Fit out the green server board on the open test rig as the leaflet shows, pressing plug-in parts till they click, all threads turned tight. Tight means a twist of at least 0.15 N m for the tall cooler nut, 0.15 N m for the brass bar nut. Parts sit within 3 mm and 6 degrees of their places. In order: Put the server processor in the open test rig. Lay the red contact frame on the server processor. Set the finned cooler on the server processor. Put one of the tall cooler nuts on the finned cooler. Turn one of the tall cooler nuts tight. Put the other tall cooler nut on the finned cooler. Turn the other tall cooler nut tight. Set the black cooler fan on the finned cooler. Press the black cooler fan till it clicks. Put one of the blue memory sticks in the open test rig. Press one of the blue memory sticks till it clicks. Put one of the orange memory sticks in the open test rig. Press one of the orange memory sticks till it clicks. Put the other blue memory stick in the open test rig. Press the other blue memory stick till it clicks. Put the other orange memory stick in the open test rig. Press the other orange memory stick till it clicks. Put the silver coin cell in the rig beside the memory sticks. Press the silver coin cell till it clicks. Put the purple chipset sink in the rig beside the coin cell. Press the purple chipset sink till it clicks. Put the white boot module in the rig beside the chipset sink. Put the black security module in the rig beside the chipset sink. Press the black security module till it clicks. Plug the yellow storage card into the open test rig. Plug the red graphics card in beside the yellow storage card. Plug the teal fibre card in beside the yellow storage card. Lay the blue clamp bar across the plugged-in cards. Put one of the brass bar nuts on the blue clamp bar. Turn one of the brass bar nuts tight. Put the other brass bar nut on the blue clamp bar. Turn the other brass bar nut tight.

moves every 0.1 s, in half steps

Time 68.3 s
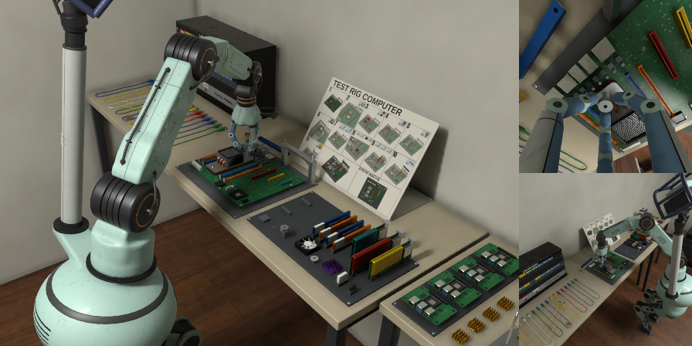C532 R492706630500600500443500418026t500479646i518510647m482510647e461607557

hold
Rt500504500i495498500m505498500
Rt500504501i495497500m501500500
Rt500502499i496498498m504498498
R500502500t500505497i493495495m508495495
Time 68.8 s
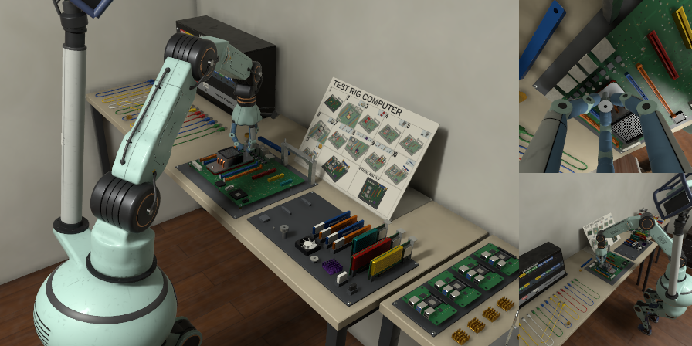C532 R492706630500600500443500418019t500483647i515509647m485509647e461607557

Ri492495495m509494495
Rm508495496
R500500500500508500500t500505498i493496497
R502500501500544500500m508496497
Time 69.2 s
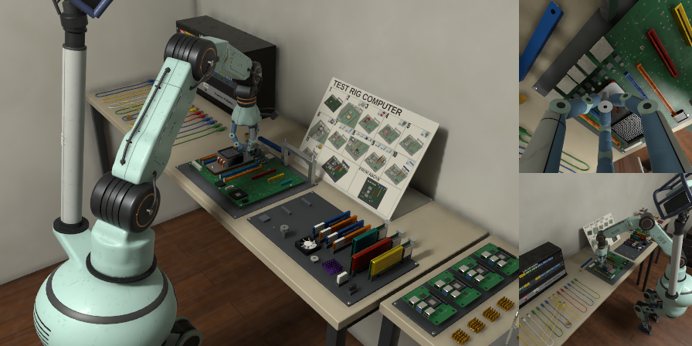C532 R492706629500600500438500422018t500483646i515508646m486508646e461607557

R502500501500582500500
R500500500500600500500
R500500500500604500500t500505498i491496496m508494496
R500500500500606500500t500506497i490496495m509493495
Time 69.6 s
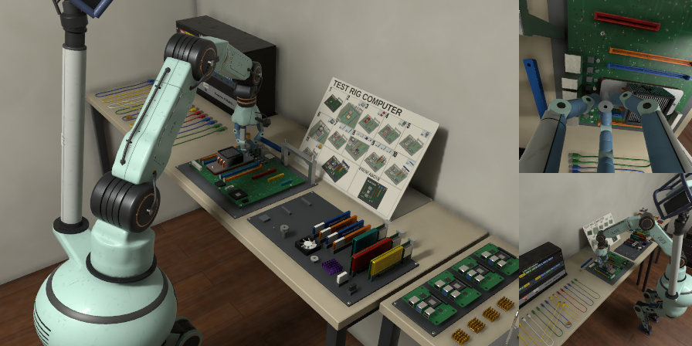C532 R492706630500600500401500485017t500483646i515508646m486509647e461607557

R500500500500604500500t500507496i489495494m510492494
R500500500500604500500
R501500498500604500500t500507497
R501500498500604500500i489496495
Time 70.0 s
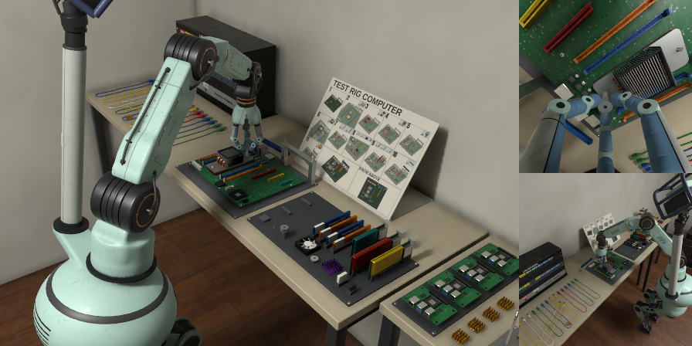C532 R492707630500600501419500558017t500483645i514507646m486508646e461607557

R500498500500606500500
R500498500499604502500
R501500498499604502500
R501500498500606500500
